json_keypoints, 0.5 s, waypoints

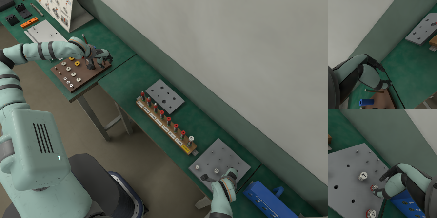R 553 -380 855, 1 1 -100, 100 0 1, 16, tips 13 20 105, 13 59 105, 6 37 62. L 520 377 952, 0 0 -100, -100 1 0, 17, tips 13 -19 104, 13 -60 106, 5 -37 62. Base. Camera 245 -326 1836, 31 33 -89, 72 -69 0
{"right": {"points": [551.8, -380.7, 974.7, 534.8, -379.6, 854.5, 570.4, -379.7, 854.8], "thumb": [12.6, 19.6, 104.6], "index": [12.9, 59.1, 105.5], "middle": [5.6, 36.6, 62.1]}, "left": {"points": [520.5, 376.8, 1072.4, 501.8, 377.0, 952.5, 538.8, 376.7, 952.4], "thumb": [12.8, -18.8, 104.4], "index": [13.3, -60.2, 105.6], "middle": [5.3, -36.7, 62.1]}, "base": [0.0, 0.0, 0.000]}

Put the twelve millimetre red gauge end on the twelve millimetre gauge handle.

{"right": {"points": [550.6, -381.5, 956.2, 534.5, -380.4, 836.1, 568.3, -380.5, 836.4], "thumb": [12.6, 20.7, 104.6], "index": [12.9, 58.0, 105.5], "middle": [4.6, 36.6, 62.1]}, "left": {"points": [520.5, 376.9, 1072.5, 501.5, 376.9, 952.6, 538.8, 376.6, 952.5], "thumb": [12.9, -18.6, 104.4], "index": [13.2, -59.7, 105.6], "middle": [5.3, -36.8, 62.3]}, "base": [-0.1, 0.2, 0.000]}
